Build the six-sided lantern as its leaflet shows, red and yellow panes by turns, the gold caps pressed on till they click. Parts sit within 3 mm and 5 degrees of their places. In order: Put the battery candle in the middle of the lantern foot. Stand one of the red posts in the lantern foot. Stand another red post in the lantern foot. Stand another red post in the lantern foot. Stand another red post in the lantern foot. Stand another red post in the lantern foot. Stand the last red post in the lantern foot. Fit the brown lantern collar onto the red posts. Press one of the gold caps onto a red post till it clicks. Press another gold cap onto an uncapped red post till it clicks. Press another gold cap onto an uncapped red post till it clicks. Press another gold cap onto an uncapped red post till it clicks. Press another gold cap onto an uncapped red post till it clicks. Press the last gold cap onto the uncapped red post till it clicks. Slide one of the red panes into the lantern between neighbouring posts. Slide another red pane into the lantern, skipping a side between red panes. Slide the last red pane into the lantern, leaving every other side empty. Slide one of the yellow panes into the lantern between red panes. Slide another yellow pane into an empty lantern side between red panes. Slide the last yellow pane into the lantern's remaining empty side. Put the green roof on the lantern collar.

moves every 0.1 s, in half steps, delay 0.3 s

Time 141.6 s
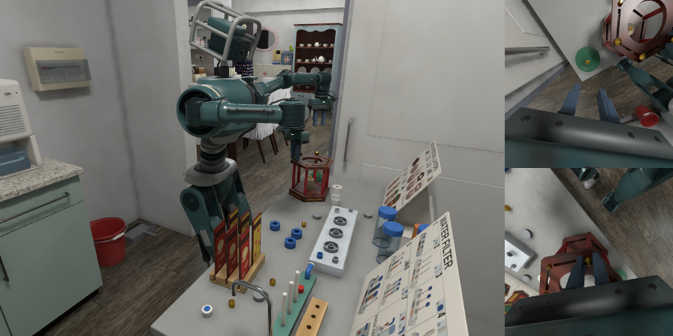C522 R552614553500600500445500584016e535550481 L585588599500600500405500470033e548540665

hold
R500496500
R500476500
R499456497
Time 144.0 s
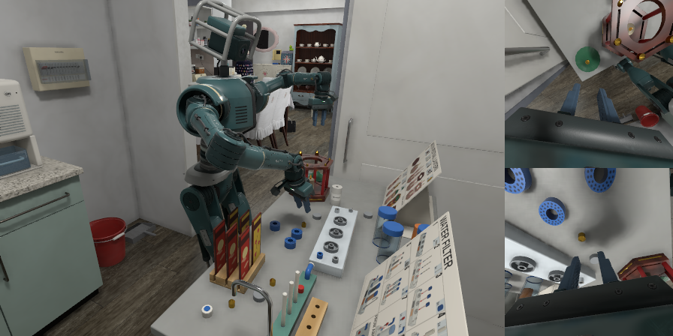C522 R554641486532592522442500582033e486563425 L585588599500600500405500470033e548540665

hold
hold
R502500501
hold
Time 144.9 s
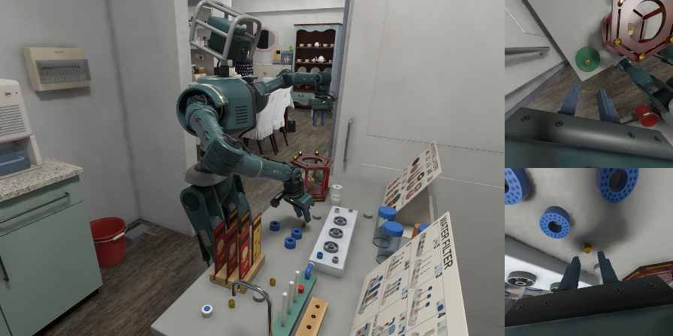C522 R554648484533591523442500582033e485567426 L585588599500600500405500470033e548540665

R502524501499500497500
R500512500
hold
hold
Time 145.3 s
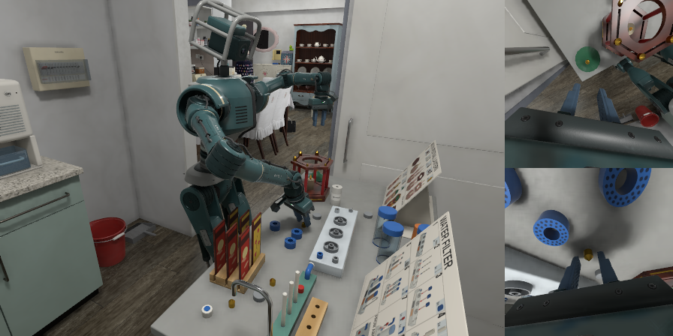C522 R555654485533592523442500582033e487570427 L585588599500600500405500470033e548540665

R500500500500500500467
hold
hold
hold
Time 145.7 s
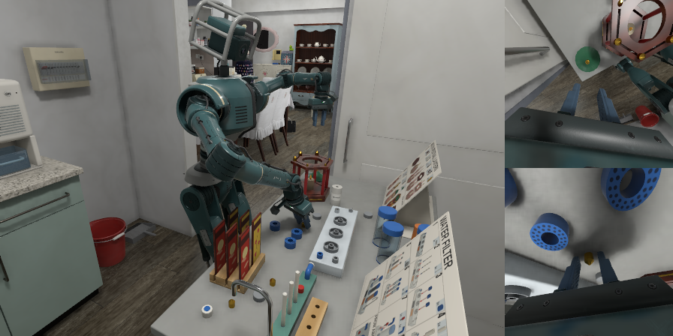C522 R555655485534591523442501582033e487571427 L584588599500600500405500470033e548540665

hold
hold
hold
hold
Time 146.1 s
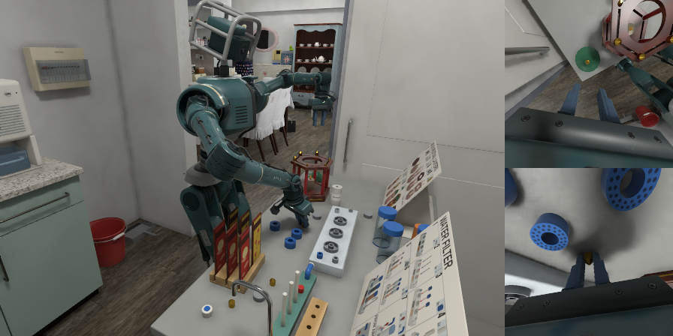C522 R555655485534591523442501582016e487571427 L584588599500600500405500470033e548540665

R500480500
R502456504
R507428511
R514412523e515456498
R520406539499502502500
R529408556
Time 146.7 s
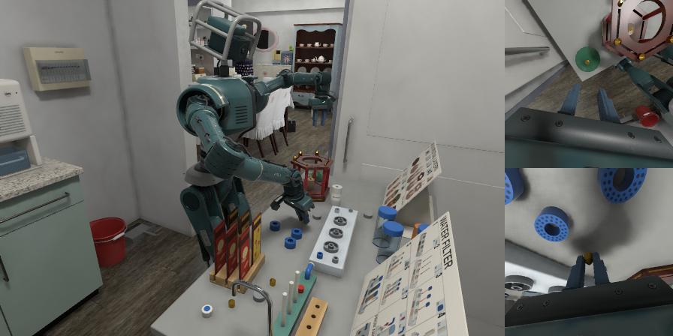C522 R555649485534591523442501582016e486569426 L584588599500600500405500470033e548540665

R534418569
R541424578
R545436585
R548444589503502499500e581472556
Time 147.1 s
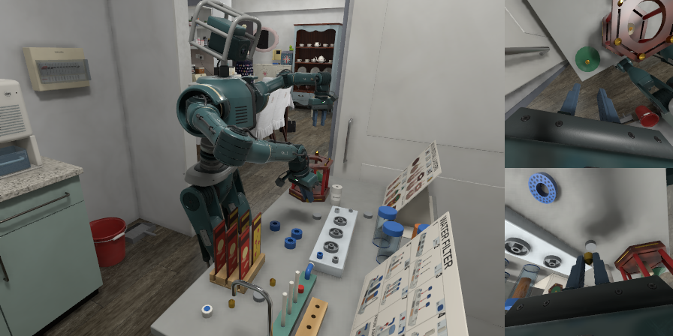C522 R560630494534591522443501582016e491561427 L584588599500600500405500470033e548540665

R549448595e582472566
R547452594
R549454595
R551458596500502500500
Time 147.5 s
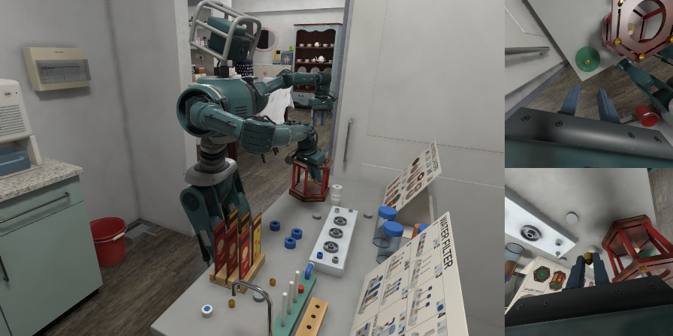C522 R569617512534591523444500583016e507556436 L584588599500600500405500470033e548540665

R550460598
R550462598
R549468595e546482593
R548478589
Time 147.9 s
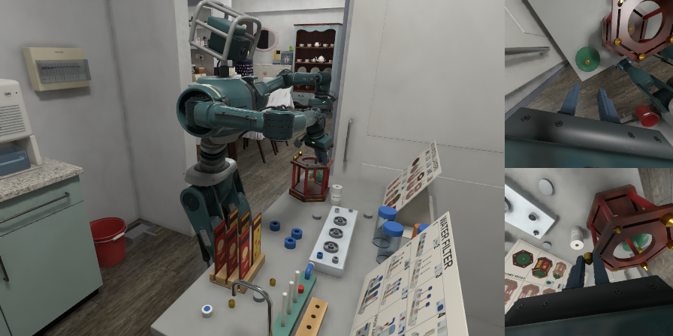C522 R579608532534591523444500583016e522552452 L585588599500600500405500470033e548540665

R538498571
R526516549501502498500
R515530526
R506532509
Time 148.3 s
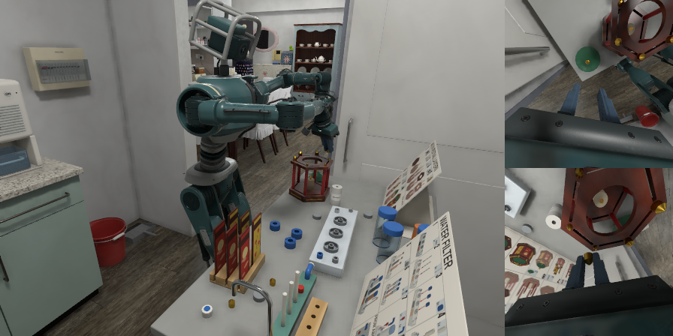C522 R589602551533592523444500583016e532549472 L584588599500600500405500470033e548539665

R502526501
R500516500
hold
hold
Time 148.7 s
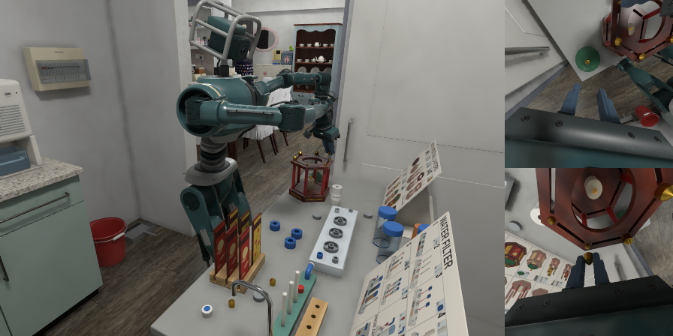C522 R592608556534591523445500584016e535552479 L584588599500600500405500470033e548539665

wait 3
R498504499
R498510499
R500520500
R500526500
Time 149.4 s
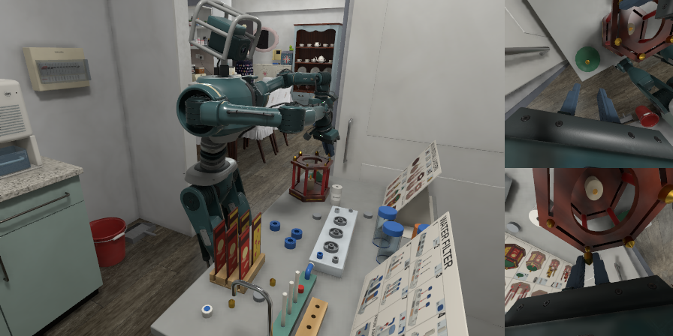C522 R592609556534591523445500584016e535553479 L585588599500600500405500470033e548539665

R500528500
R500526500
R498520499497500501500
hold
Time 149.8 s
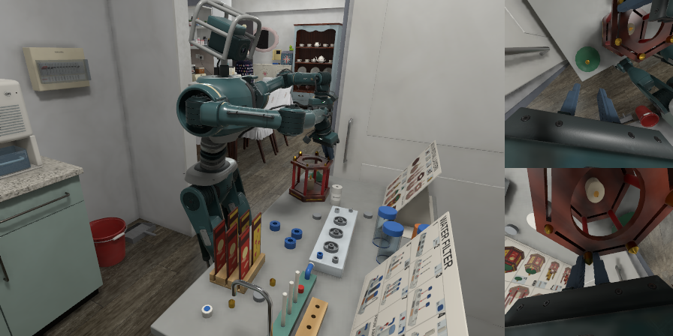C522 R591613556534591523445500584016e535555479 L585588599500600500405500470033e548539665

R499508497e503494507
R499498497
R501496498
R500494500
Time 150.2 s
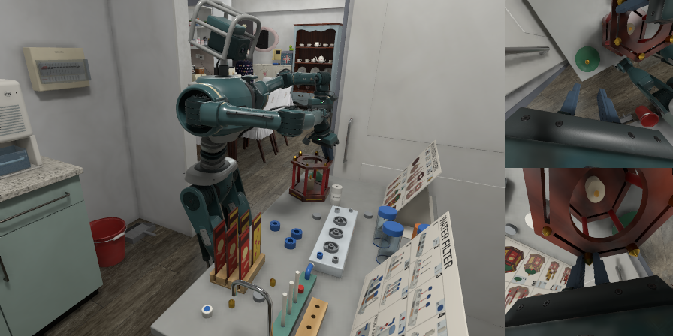C522 R591614556535591523445500584016e535556480 L584588599500600500405500470033e548539665

hold
hold
hold
hold
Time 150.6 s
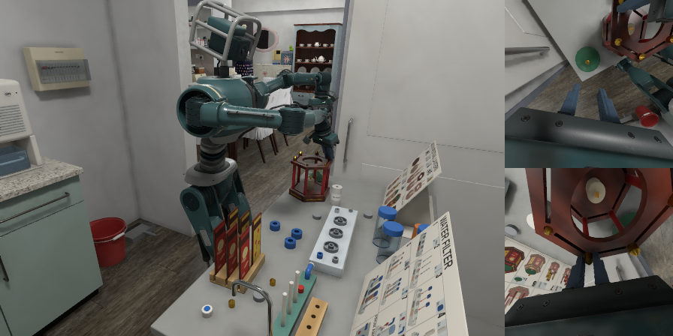C522 R591613556534591522445500584016e535555480 L585588599500600500405500470033e548540665

hold
R500504500
R500506500500500500517
R500506500
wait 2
R500496500
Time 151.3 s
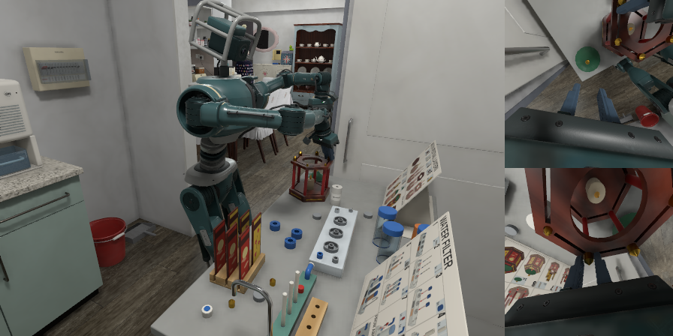C522 R592614556534591522445500584025e535555480 L585588599500600500405500470033e548540665

R500478500
R499460497
R494462487499500502500
R486476470497502505500
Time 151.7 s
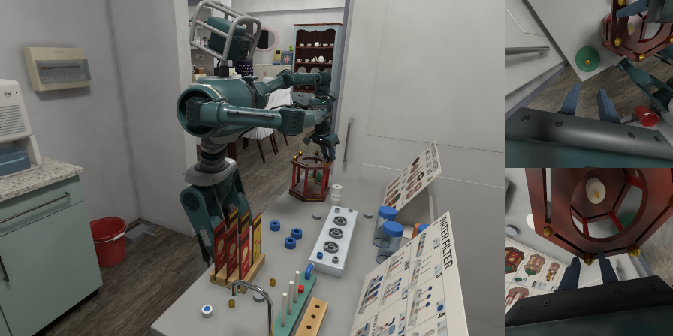C522 R592613556534591522445500584033e535555480 L585588599500600500405500470033e548540665

R473492445495502508500
R464504423494504510500e481488441
R454514405493504512500e471488425
R451518398491504514500
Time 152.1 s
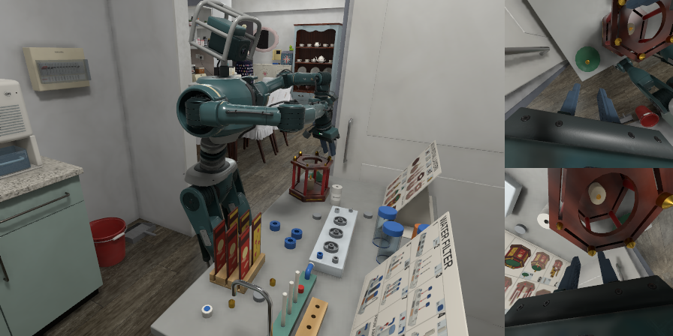C522 R590607552533592521446500584033e534552477 L585588599500600500405500470033e548540665

R447522396490504515500
R449524394490504515500
R449524394492504516500
R449524397492506516500e452496437
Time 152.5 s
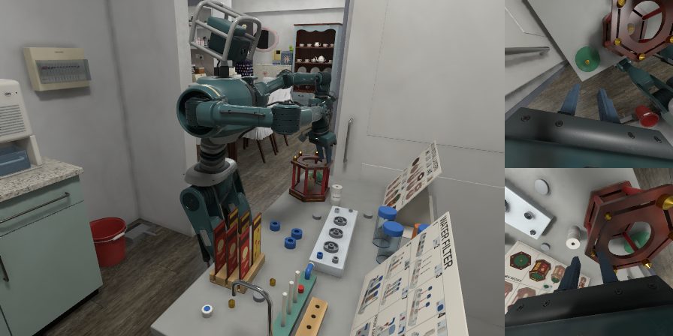C522 R580609533525596515448501585033e529550463 L584588599500600500405500470033e548540665

R449524397490506515500
R447524396490504515500
R449524394490504515500
R449524394492504516500
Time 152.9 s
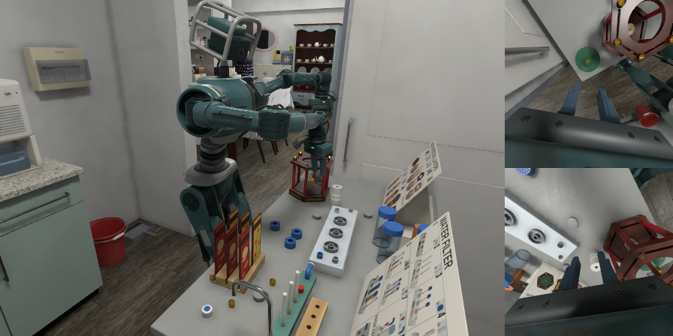C522 R569614511515598508451500587033e519551448 L585588599500600500405500470033e548540665

R449522397492504516500
R449522397492506516500e440498460
R449522397490506515500e441498463
R449522397490504515500e440498467 Le500496500
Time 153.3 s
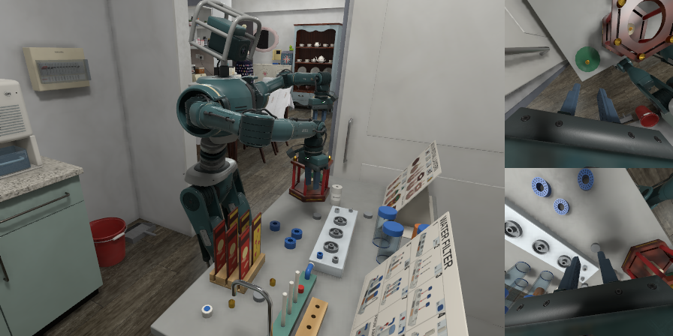C522 R558619489505600503454500589033e506551436 L584588599500600500405500470033e548540665

R447522396492504516500e438502470
R449522394493504515500e441502474
R449520397493504515500
R449520397490506515500
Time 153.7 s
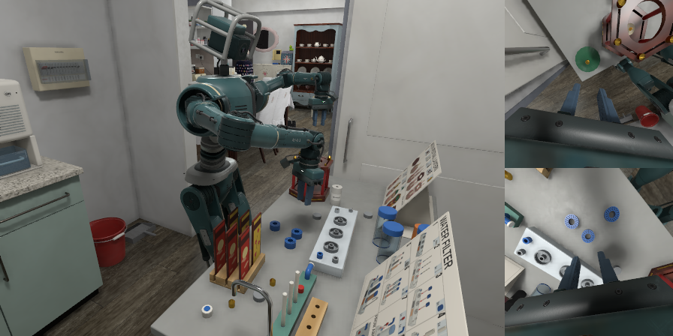C522 R548624468494600497457500590033e494551428 L584588599500600500405500470033e548539665

R447524396492506516500
R451524398492504516500
R448524399492504516500
R450528400493504515500e471502494
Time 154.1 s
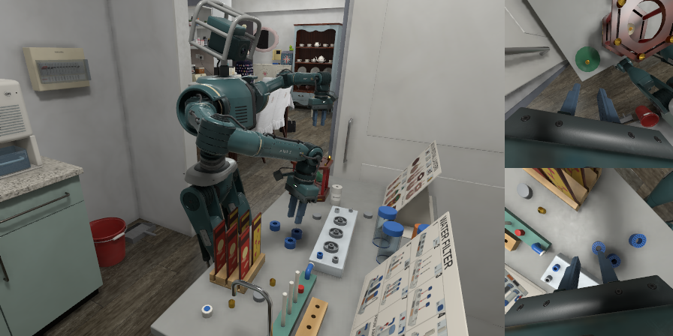C522 R537628446483598492460500592033e481552423 L584588599500600500405500470033e548540665

R450534400493504515500
R454538405493504515500
R459546422493504515500
R471548444495504511500
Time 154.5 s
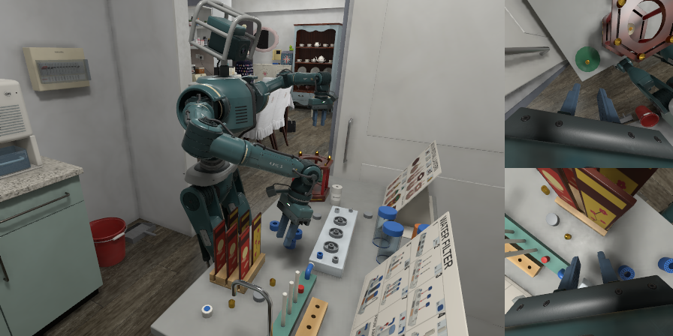C522 R526634425472595489463500593033e473554421 L584588599500600500405500470033e548540665

R486546470496502507500
R496540488
R499528497
R500514500
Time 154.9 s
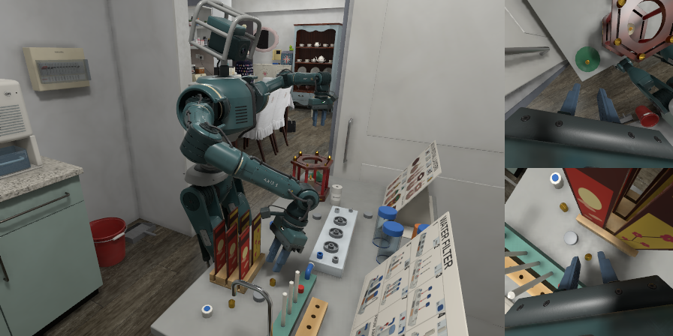C522 R519643411463592487466500594033e472557421 L584588599500600500405500470033e548540665

R502504501
hold
hold
hold
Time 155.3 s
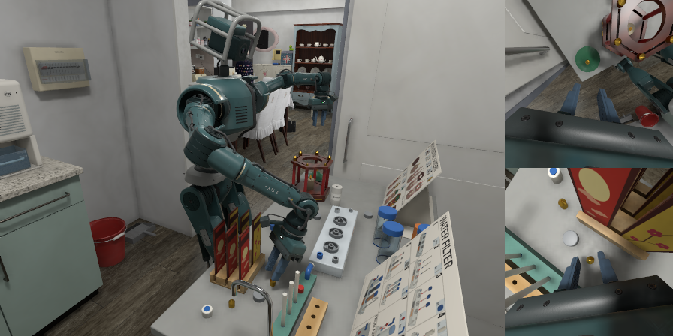C522 R518648410462592486466500594033e475560422 L584588599500600500405500470033e548539665

hold
R503520502
R506538502
R504538500
R503524499e514504504
R500512500
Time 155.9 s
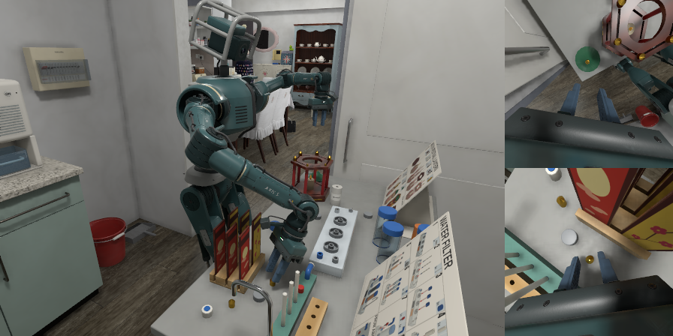C522 R519651410463592486466500594033e475560422 L584588599500600500405500470033e548539665

hold
hold
R500500500499500502467
hold
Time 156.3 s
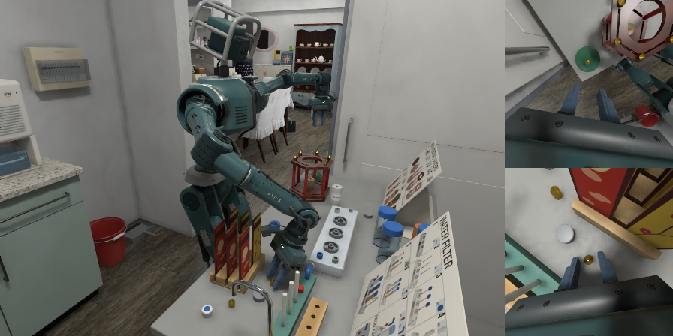C522 R519655410463592486466500594033e479562423 L584588599500600500405500470033e548540665

hold
hold
hold
hold
hold
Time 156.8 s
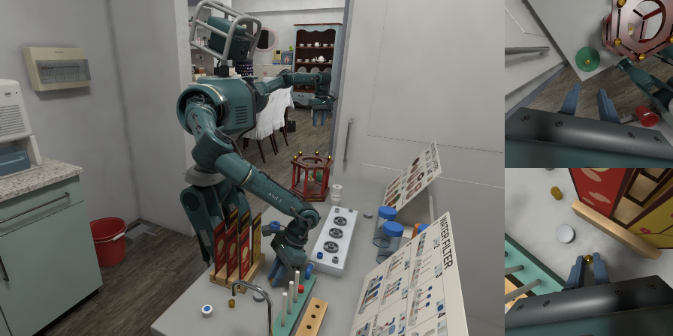C522 R519655410462591485466501594016e479562423 L585588599500600500405500470033e548540665

hold
R501478503501502498500
R503456507501506498500
R511436524500512500500
R522430544499518502500
R533430568500522500500
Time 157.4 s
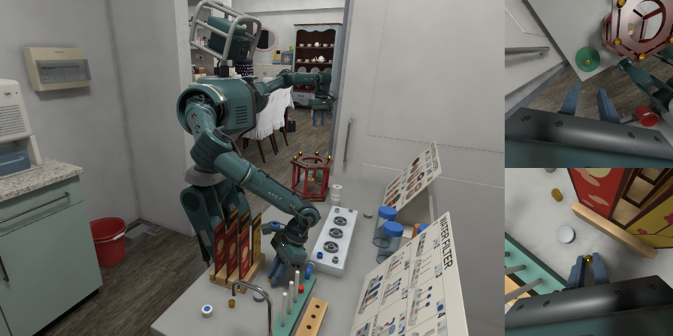C522 R520652411463592486467501594016e478562423 L585588599500600500405500470033e548540665

R539438584502522501500
R545446597502524501500e539482510
R547454601502524501500e550486515
R548462604500524500500e555488518
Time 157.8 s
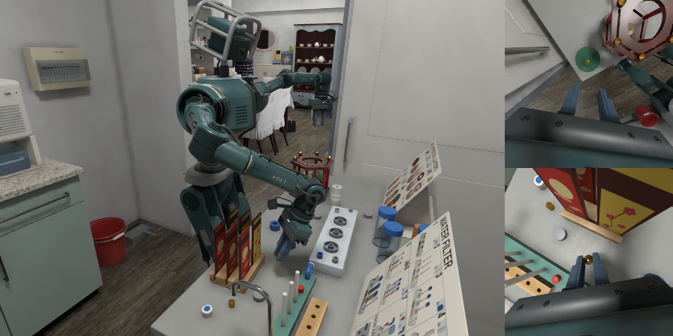C522 R524639421461592491479501598016e477557422 L585588599500600500405500470033e548540665

R549468602500524500500e559494523
R549470602500524500500e559494526
R550470605502524501500e562492530
R551472606503524499500
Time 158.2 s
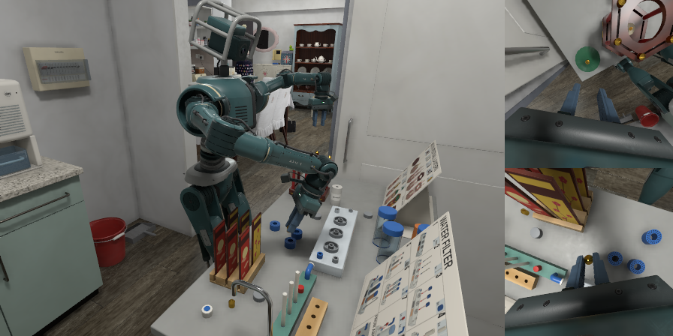C522 R534629442460592497496501600016e487554425 L584588599500600500405500470033e548539665

R551470606501524498500
R551472603500524500500
R551470603500524500500
R551470606501524498500e561490553 L500500500
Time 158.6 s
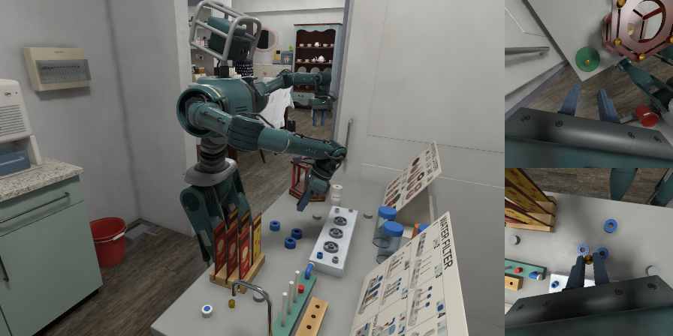C522 R545623464460591505513500599016e500553431 L585588599500600500405500470033e548540665

R550470605501524498500
R551470603501524498500
R551472606502524501500
R553472604500524500500
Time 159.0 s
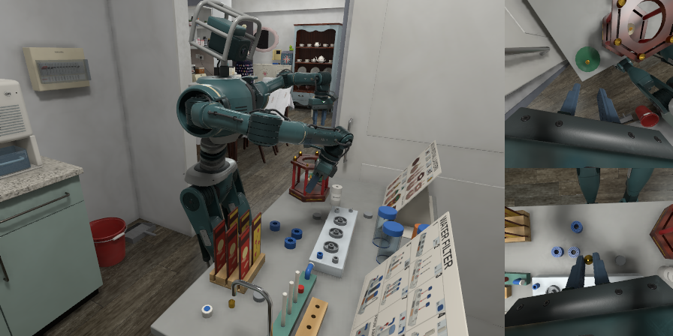C522 R556617485461592511529500596016e512552441 L585588599500600500405500470033e548540665

R551472603500524500500e547492572
R551472603501524498500e545484578
R551474603501524498500
R551476603501522498500
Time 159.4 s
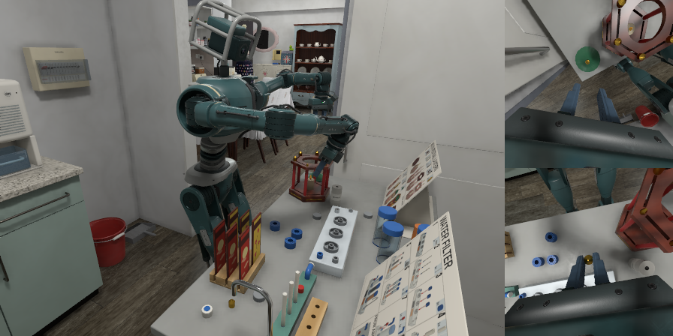C522 R566611507463591518546501589016e524551454 L585588599500600500405500470033e548540665

R548480596501522498500
R540490579501518498500
R529502556500514500500
R515516528
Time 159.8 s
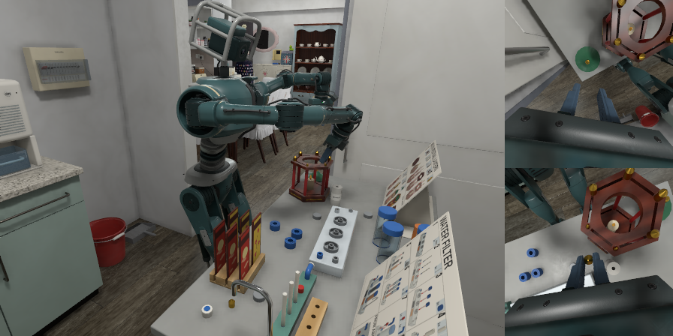C522 R577605529467591524559500580016e532549471 L584588599500600500405500470033e548540665

R505526510
R502524501
R500514500
R500506500
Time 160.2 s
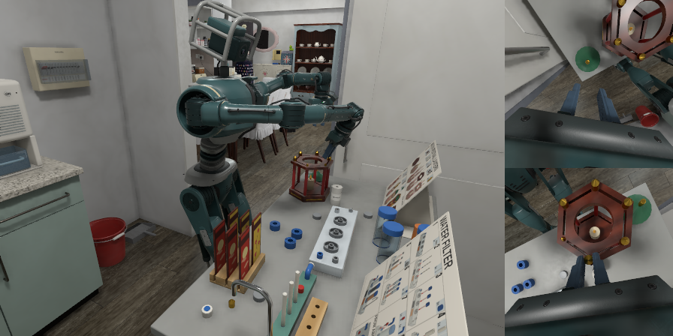C522 R582606539469591527566500575016e536551484 L584588599500600500405500470033e548540665

hold
hold
hold
hold
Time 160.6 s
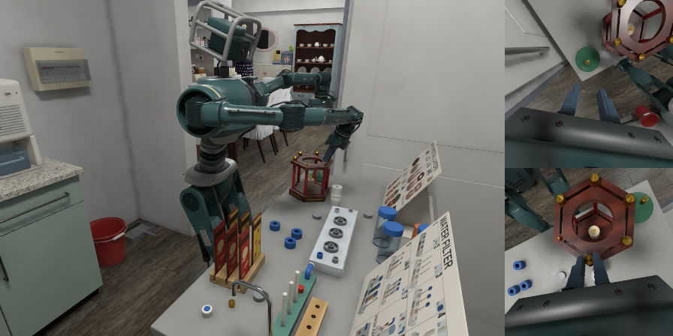C522 R582609539469591527566500575016e536553484 L584588599500600500405500470033e548540665

R500504500499500497500
R502510501
R503518499
R500524500e499506502
R500528500e499510502
R500526500e499512502
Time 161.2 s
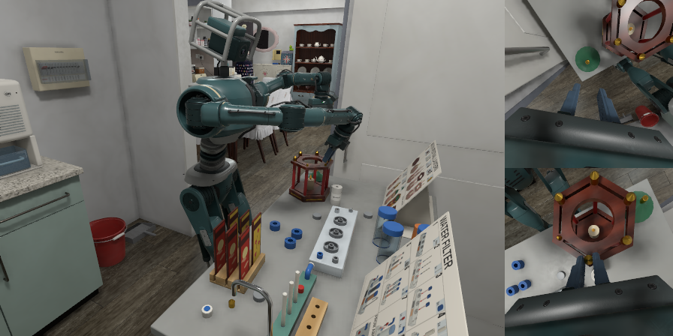C522 R582610539470592527566499575016e536553484 L584588599500600500405500470033e548540665

Re501508503
hold
R501506498
R498496499
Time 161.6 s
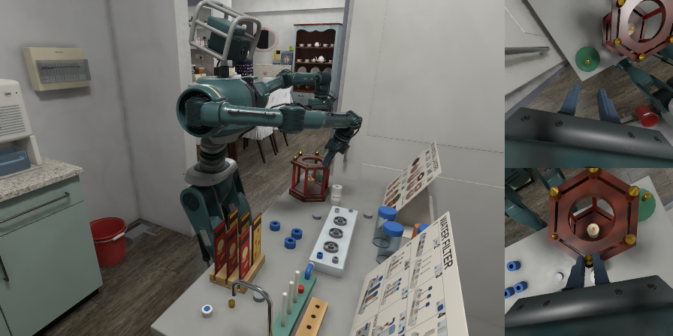C522 R582614539470591527566499575016e536555484 L584588599500600500405500470033e548540665

R500494500
hold
R500496500
hold
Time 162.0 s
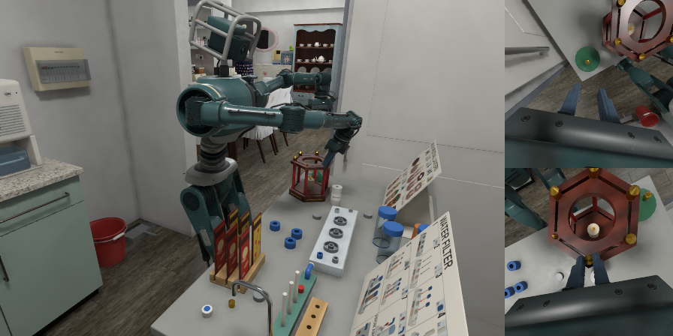C522 R582614539470591527566499575016e536555484 L584588599500600500405500470033e548539665

hold
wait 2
R501504498
R501506498500500500517
R500506500
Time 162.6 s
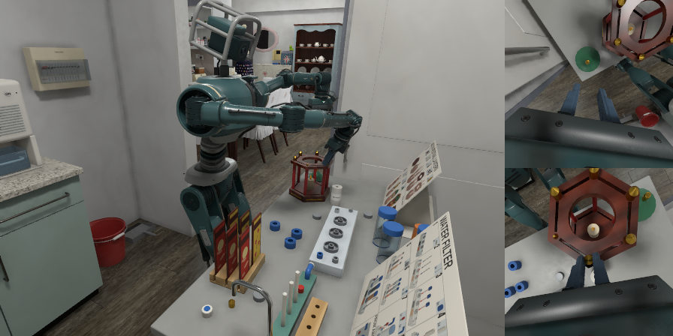C522 R582613539470592527566499575016e536554484 L584588599500600500405500470033e548539665

hold
hold
R500498500
R500478500
